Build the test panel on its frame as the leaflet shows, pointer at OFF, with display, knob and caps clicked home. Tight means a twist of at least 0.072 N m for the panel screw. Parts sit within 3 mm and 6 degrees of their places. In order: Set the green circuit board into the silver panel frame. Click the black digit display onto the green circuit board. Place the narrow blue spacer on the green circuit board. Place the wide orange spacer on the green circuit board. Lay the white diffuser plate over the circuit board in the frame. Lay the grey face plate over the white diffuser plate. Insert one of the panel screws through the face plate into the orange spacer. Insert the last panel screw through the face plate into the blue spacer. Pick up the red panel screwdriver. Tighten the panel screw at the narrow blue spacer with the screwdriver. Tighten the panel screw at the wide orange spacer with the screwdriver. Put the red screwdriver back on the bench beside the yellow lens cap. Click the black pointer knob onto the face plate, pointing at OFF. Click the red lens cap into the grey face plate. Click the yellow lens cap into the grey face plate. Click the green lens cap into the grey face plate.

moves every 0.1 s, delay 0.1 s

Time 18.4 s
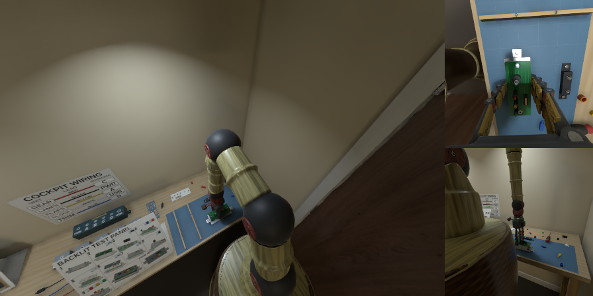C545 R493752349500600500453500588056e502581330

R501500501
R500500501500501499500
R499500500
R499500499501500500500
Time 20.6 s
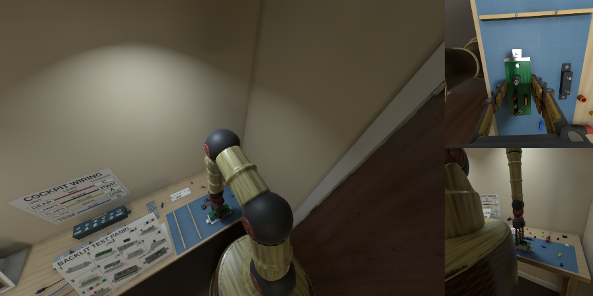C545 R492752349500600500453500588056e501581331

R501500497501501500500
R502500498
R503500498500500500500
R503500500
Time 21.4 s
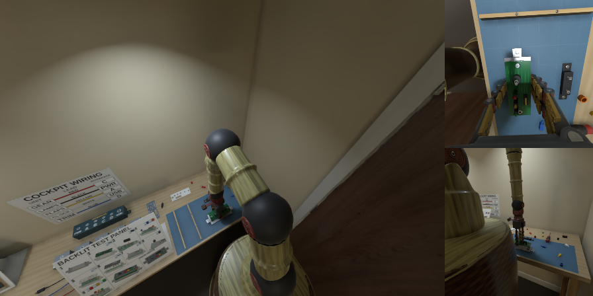C545 R493753349500600500453500588056e502581331

R499499499
hold
R500499498
R501499498
R502499499500501500500
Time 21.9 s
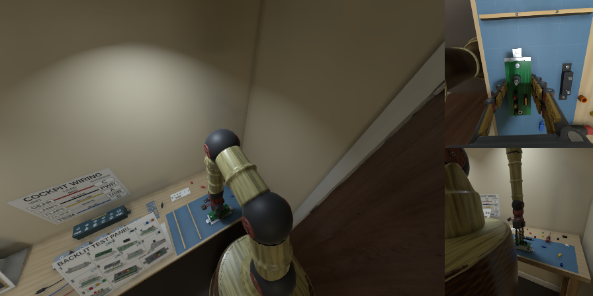C545 R492753349500600500453500588056e501581330

hold
R501499501500500500500
R500499501
R500499501501499500500
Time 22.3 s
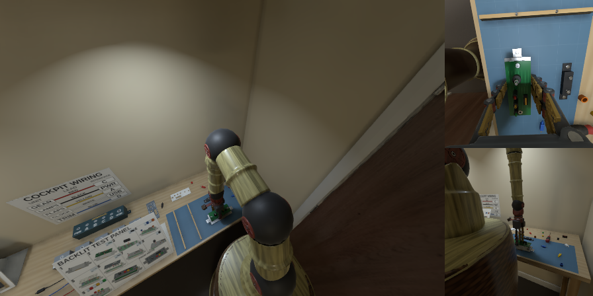C545 R493753349500600500453500588056e502581331

R499499500501500500500
R499499499501501500500
R500500499
hold
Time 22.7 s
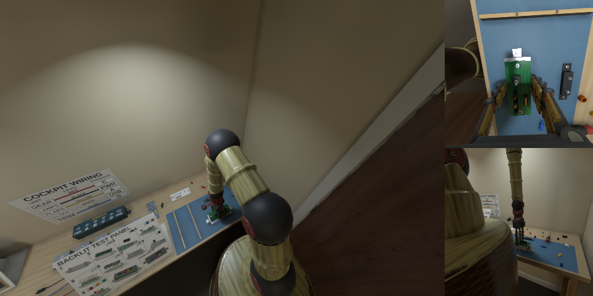C545 R492753349500600500453500588056e501581330

R500500500500500500500
R500499500
hold
hold
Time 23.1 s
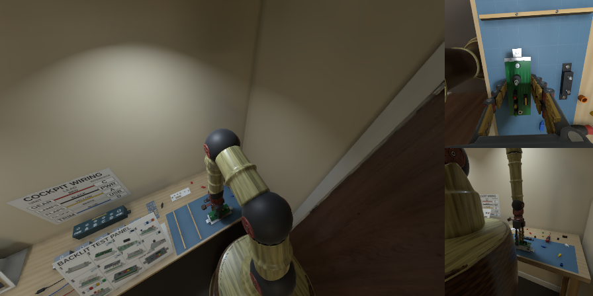C545 R492753349500600500453500588056e501581331

R500505499
R500510499
R500513499
R500513499
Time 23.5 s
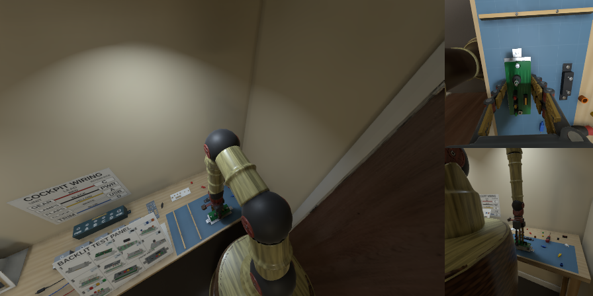C545 R492754349500600500453500588056e501582332

R500510499
hold
hold
hold
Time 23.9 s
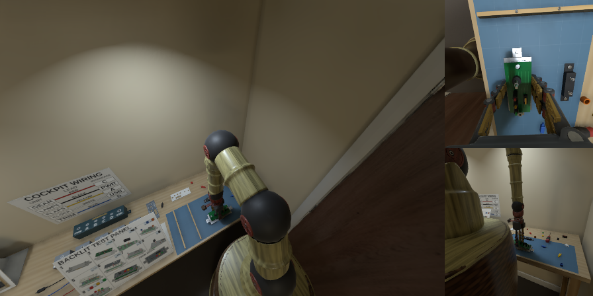C545 R492755350500600500453500588056e500584333

R500504499
R500500499
R500499500
R499499500
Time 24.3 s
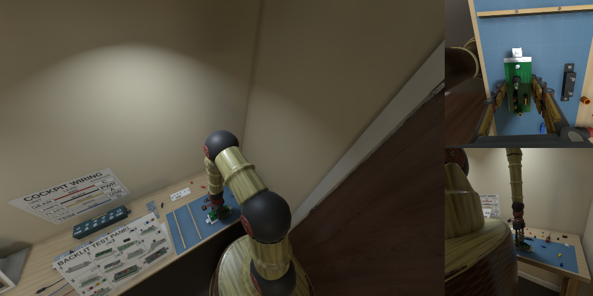C545 R492755349500600500453500588056e501583332

hold
R499499499
hold
R500500498
hold
R501500499
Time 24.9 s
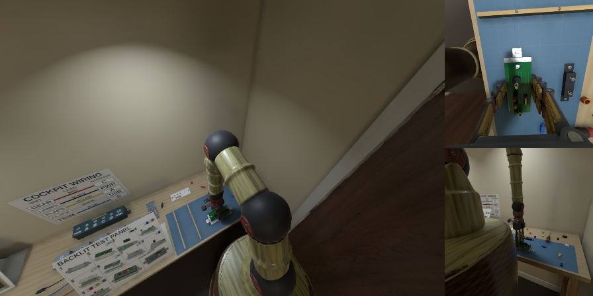C545 R492755349500600500453500588056e501583331

hold
R501500500
R500500500
hold
hold
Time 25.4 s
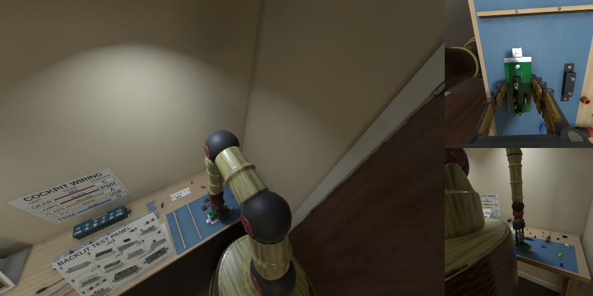C545 R493755349500600500453500588056e501583332

R500501499
R500502499
R500503499
R500505499
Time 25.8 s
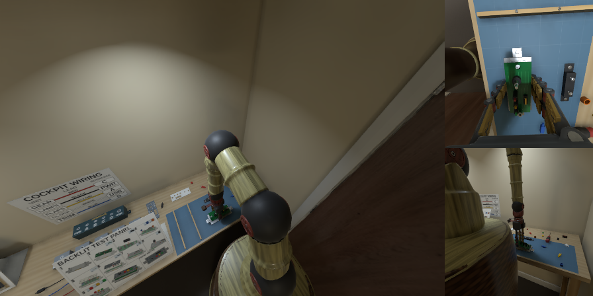C545 R492755349500600500453500588056e501583332

R500508499
hold
hold
R500504499
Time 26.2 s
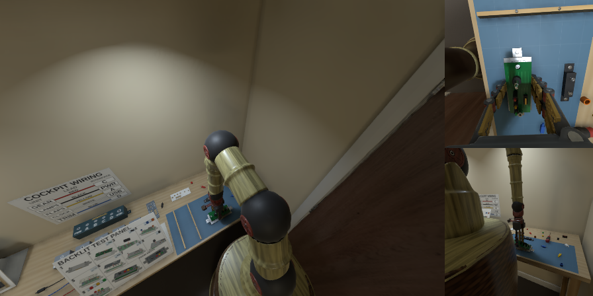C545 R492755350500600500453500588056e500584333

R500501499
R500500500
R499500500
hold
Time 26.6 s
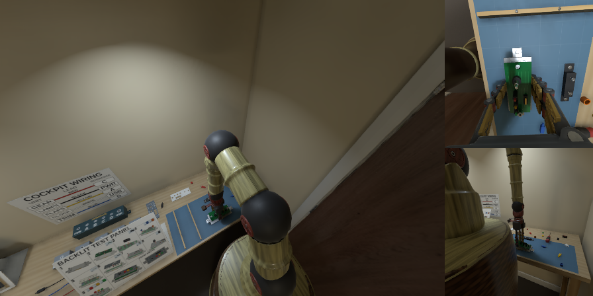C545 R492755349501600500453500588056e501583332

R499500499
hold
R500500498
hold
R501500499
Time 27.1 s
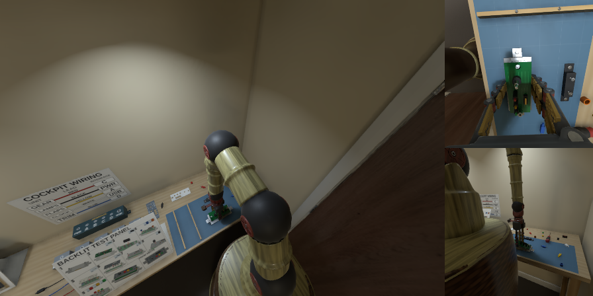C545 R492755349500600500453500588056e500583332

hold
R501500500
R500500501
R499500501500501500500
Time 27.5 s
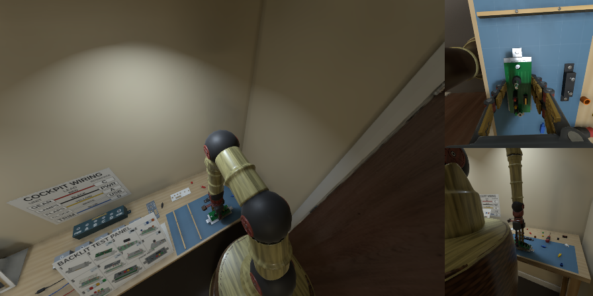C545 R493755349500600500453500588056e501583332

R498500500
R498500499
R499500498501500501500
R500500498
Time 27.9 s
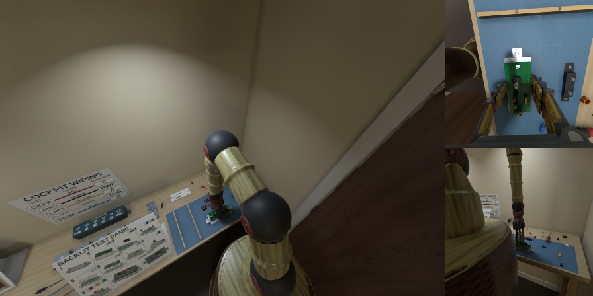C545 R492755349501600500453500588056e500584332

R501500498
R502500499500501500500
hold
R501501501500500500500
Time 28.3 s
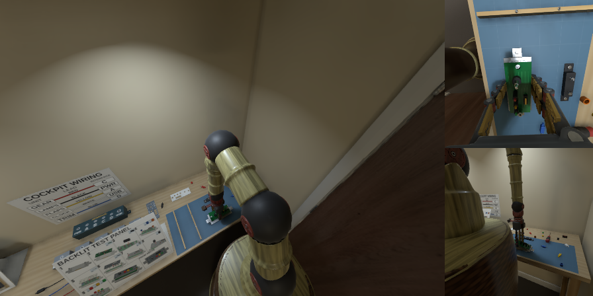C545 R493755349500600501453500588056e501583331

R500501500
hold
R500502499
R500503499
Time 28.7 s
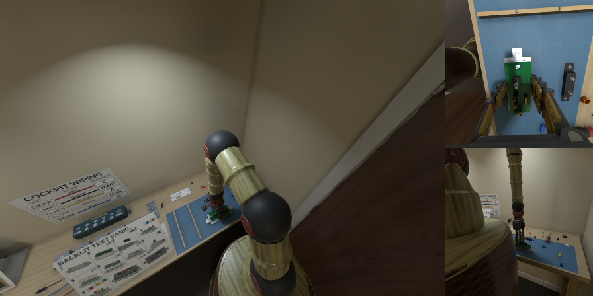C545 R492755349500600500453500588056e501583332

R500506499
R500508499
hold
hold
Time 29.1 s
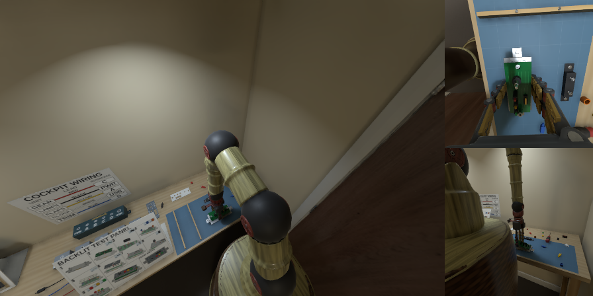C545 R492755349500600500453500588056e500584332

R500504499
R500500500
R499500501
hold
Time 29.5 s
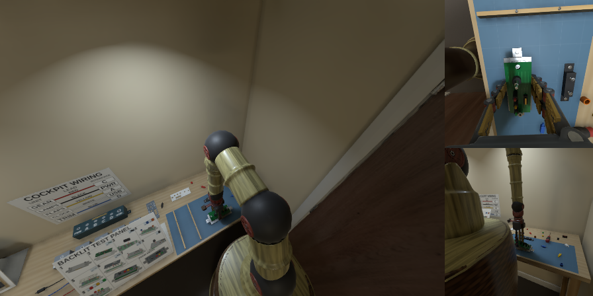C545 R492755349501600500453500588056e501584332

R498500500
R498500499500500501500
R499500498
R500500497500501501500
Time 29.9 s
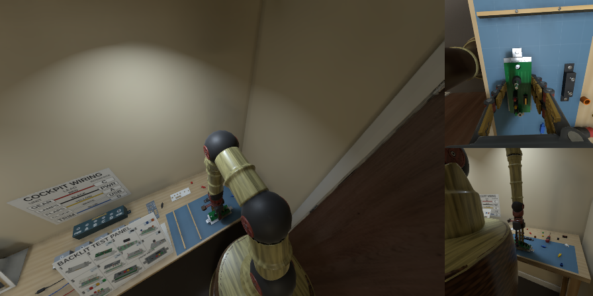C545 R492755349501600500453500588056e500584332

R501500498
R502500498500500500500
R502500500
R501500501
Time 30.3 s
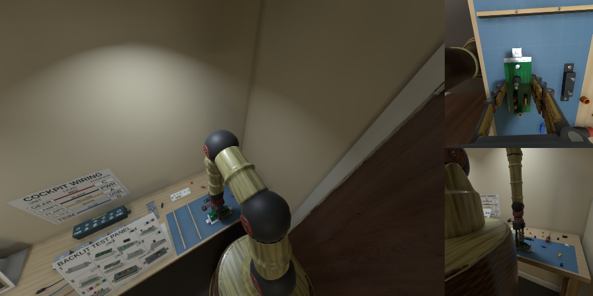C545 R493755348500600500453500588056e501583332

R500500501
R499500501500501500500
R498500500
R498500499
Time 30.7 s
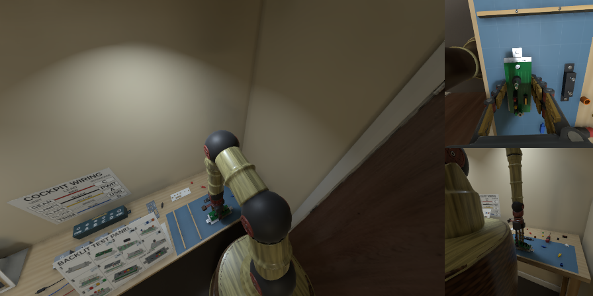C545 R492755349501600500453500588056e501583332

R499500498500500501500
R500500498
hold
R501500499500501500500
